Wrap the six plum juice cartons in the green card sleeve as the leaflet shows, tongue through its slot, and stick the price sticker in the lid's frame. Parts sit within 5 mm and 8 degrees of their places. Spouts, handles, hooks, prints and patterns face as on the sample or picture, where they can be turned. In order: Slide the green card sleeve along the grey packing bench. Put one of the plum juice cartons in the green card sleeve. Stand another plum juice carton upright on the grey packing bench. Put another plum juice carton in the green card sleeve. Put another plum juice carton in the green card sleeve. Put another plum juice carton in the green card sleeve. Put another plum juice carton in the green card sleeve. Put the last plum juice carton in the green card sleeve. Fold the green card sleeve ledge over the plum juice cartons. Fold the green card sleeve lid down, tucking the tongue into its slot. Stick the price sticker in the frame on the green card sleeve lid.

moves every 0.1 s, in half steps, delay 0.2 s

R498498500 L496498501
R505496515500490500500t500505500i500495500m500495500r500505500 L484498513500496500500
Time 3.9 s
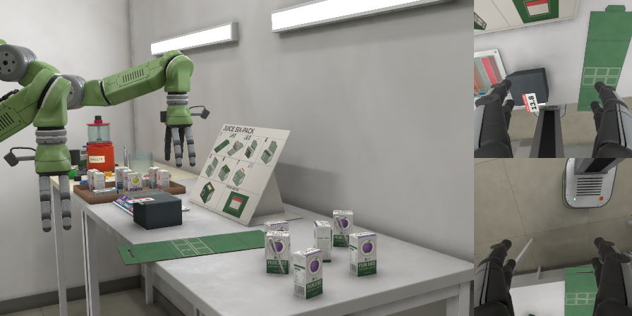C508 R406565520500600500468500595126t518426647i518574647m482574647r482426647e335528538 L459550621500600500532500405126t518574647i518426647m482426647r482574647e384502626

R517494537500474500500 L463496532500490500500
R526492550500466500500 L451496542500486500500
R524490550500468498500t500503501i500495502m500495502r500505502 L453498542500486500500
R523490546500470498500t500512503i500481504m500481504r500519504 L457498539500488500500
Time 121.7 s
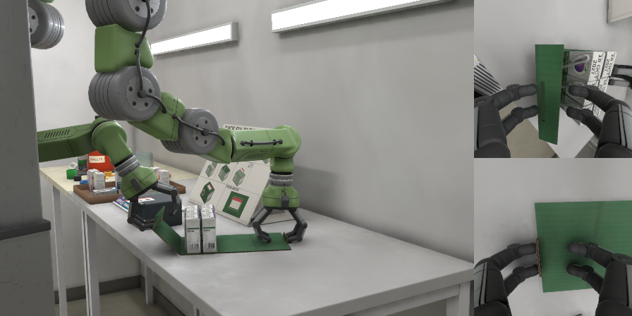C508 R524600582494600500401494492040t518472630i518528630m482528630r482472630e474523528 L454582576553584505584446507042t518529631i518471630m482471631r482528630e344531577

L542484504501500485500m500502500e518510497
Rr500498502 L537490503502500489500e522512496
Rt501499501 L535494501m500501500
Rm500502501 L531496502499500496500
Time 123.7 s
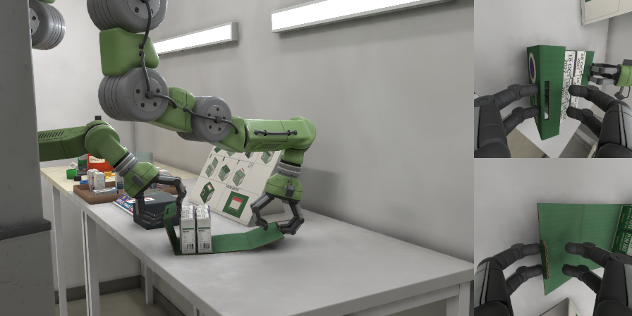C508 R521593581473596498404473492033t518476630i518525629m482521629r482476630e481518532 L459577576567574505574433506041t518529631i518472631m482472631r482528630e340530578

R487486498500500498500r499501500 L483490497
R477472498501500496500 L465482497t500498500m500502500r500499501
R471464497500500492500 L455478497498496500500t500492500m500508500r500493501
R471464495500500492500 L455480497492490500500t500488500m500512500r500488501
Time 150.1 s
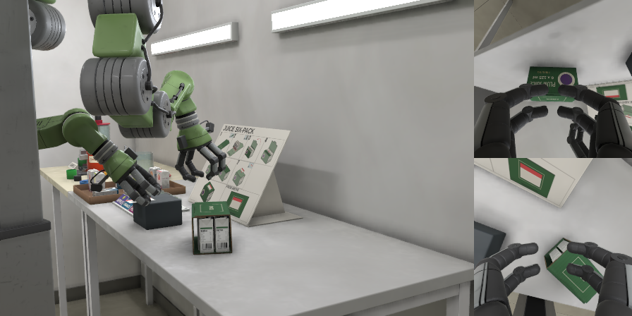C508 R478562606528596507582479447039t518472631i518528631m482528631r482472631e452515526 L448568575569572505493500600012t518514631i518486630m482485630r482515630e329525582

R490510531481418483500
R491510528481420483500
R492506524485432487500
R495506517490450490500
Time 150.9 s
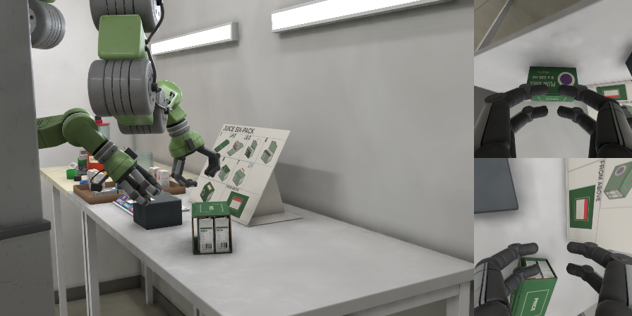C508 R475565617536592516584461538039t518472631i518528631m482528631r482472631e450513530 L448568575569572505493500600012t518514631i518486630m482485630r482515630e329524582

hold
hold
R501500496
L501500496
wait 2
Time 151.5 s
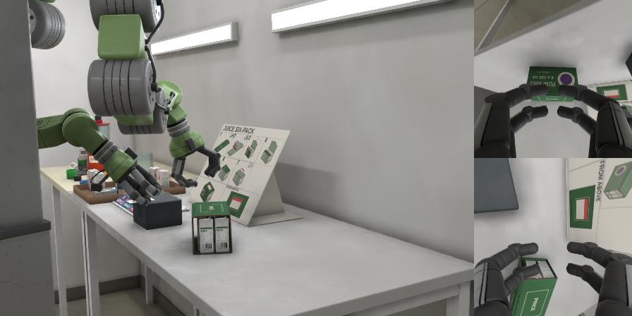C508 R475565617536592516584461538039t518472631i518528631m482528631r482472631e450513530 L448568575569572505493500600012t518514631i518486630m482485630r482515630e329524582

hold
B498503501
B492512503
B483524506
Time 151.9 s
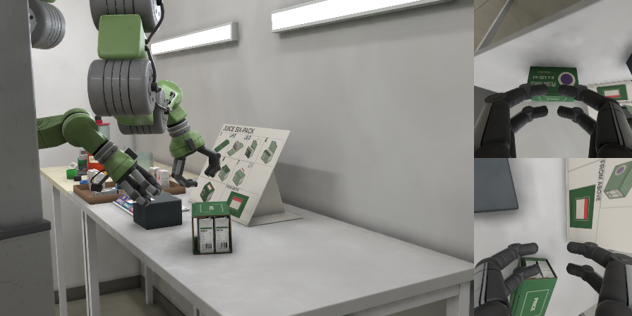C508 R475565617536592516584461538039t518472631i518528631m482528631r482472631e450513530 L448569575569572505493500600012t518514631i518486630m482485630r482515630e329525583

B474535510
B468543512
B465548513
B464548513
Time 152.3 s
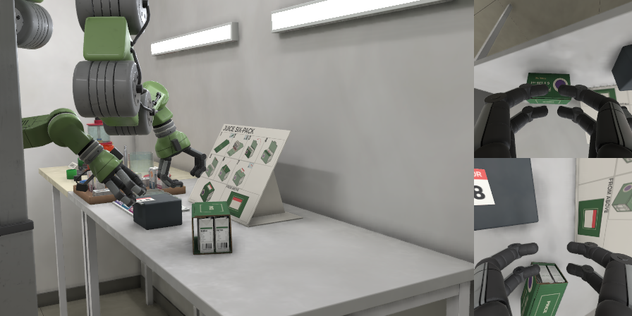C508 R461566620535592517583461539039t518472631i518528631m482528631r482472631e440513532 L435569578569572507491500600012t518514631i518486630m482485630r482515630e317524584

B467544512
B473536510
B481526508
B490514504
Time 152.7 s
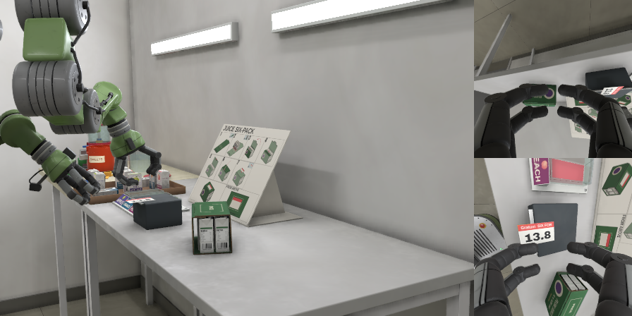C508 R430565627535592518581460543039t518472631i518528631m482528631r482472631e415513538 L406568584569571509487500599012t518514631i518486630m482485630r482515630e290524584

hold
hold
L506500499
R500500500
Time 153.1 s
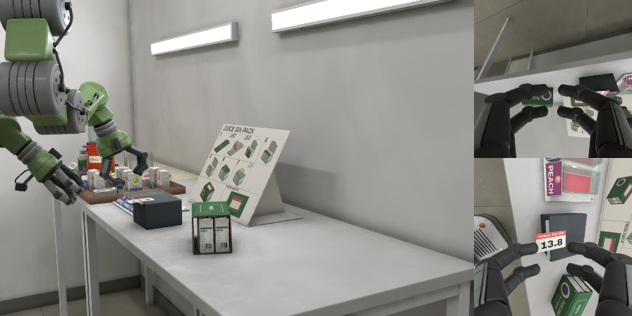C508 R424565628535592518581461543039t518472631i518528631m482528631r482472631e406513539 L400568584569572510486500599012t518514631i518486630m482485630r482515630e281525585

hold
hold
hold
hold
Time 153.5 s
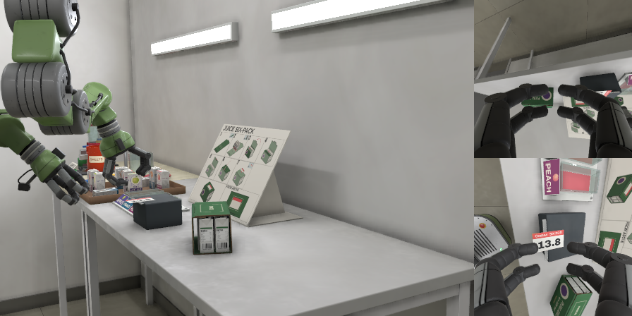C508 R425566628534592518581461543039t518472631i518528631m482528631r482472631e406513540 L401568584569572510486500599012t518514631i518486630m482485630r482515630e281524584

hold
hold
R501528496
R499550494
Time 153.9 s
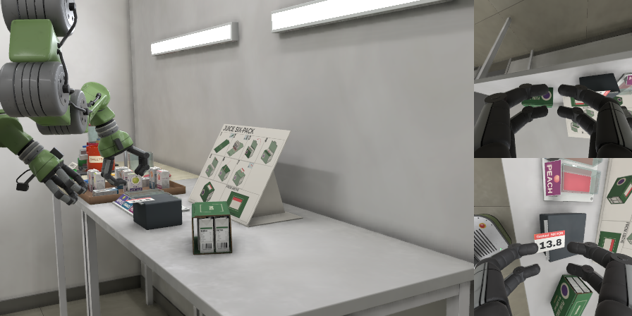C508 R424566628535592518581461543039t518472631i518528631m482528631r482472631e406513540 L401568585569572510486500599012t518514631i518486630m482485630r482515630e281524585

R499540494
hold
hold
hold
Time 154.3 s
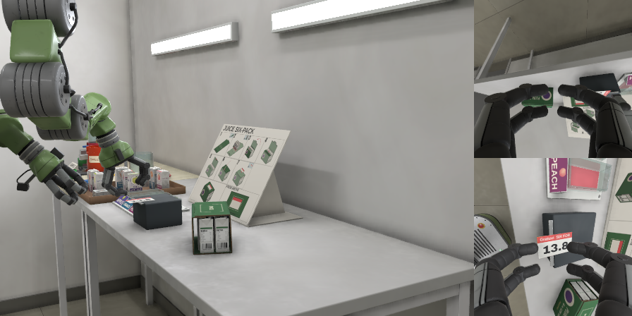C508 R425573627535592518581461543039t518472631i518528631m482528631r482472631e406516539 L401568585569572510486500599012t518514631i518486630m482485630r482515630e281524585

R502510498
R500522498
R500534498500498500500
R500538500
R504534501
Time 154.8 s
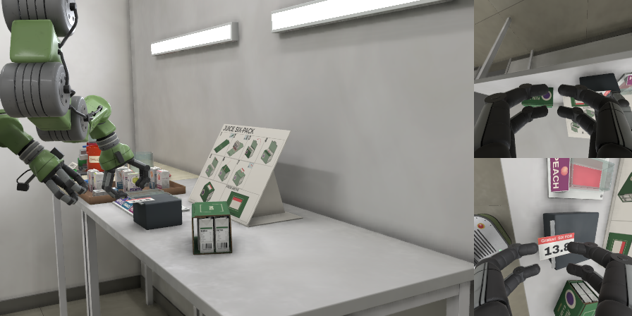C508 R425575627535592518581461543039t518472631i518528631m482528631r482472631e406517539 L401568584569572510486500599012t518514631i518486630m482485630r482515630e281524585

R511524504
R518512507
R522504508t500502500i500498500m500498500r500502500
R515498505t500502499i500497499m500497499r500503499
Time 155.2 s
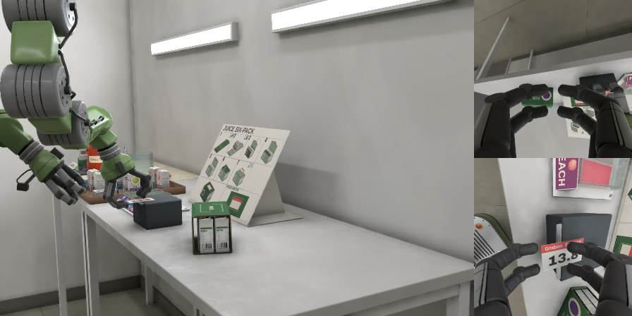C508 R425582628534592518581461544039t518472631i518528631m482528631r482472631e406519540 L401568585569572510486500599012t518514631i518486630m482485630r482515630e281524585

Rt500502500i500498500m500498500r500502500
R500496498i500498499m500498499r500502499
R495496497t500501500
R495496495t500503500i500495500m500495500r500505500
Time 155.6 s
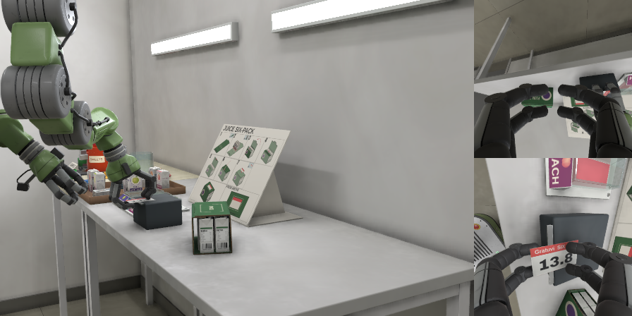C508 R428583630534592518581461544036t518474630i518526631m482526630r482474630e407519541 L401568585569572510486500599012t518514631i518486630m482485630r482515630e281524585

R495498495502500500500t500504500
R495498495i500496501m500496501r500504501
R495498495t500506500i500495500m500495500r500505500
R495496495t500503500i500495500m500495500r500505500
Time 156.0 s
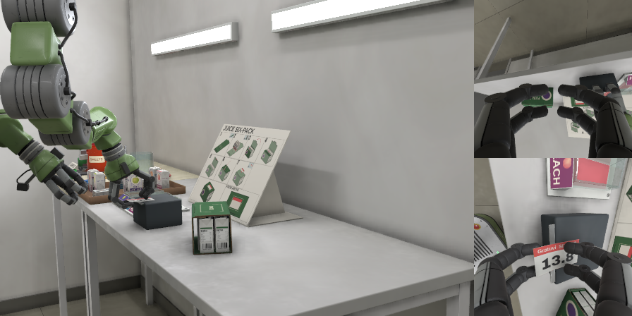C508 R427582629535592519581461544029t518477630i518522630m482523630r482477630e406519540 L401568585569572510486500599012t518514631i518486630m482485630r482515630e281524585

R495496497t500505500i500495500m500495500r500505500
R495496497500500498500i500495500m500495500r500505500
R495498495i500495500m500495500r500505500
R495498495t500503500i500495500m500495500r500505500
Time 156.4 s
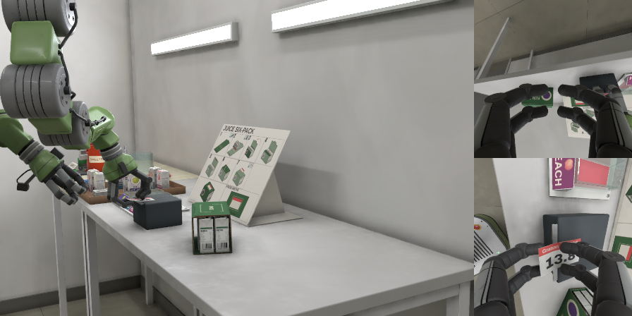C508 R426582629535592519581460544020t518481631i518517631m482518630r482482630e406519540 L401568585569572510486500599012t518514631i518486630m482485630r482515630e281524585

R497498494502500500500t500504500i500495500m500495500r500505500
R497498496t500504500i500495500m500495500r500505500
R497498496t500504500i500495500m500500499r500505500
Rt500504500i500495500m500502500r500505500
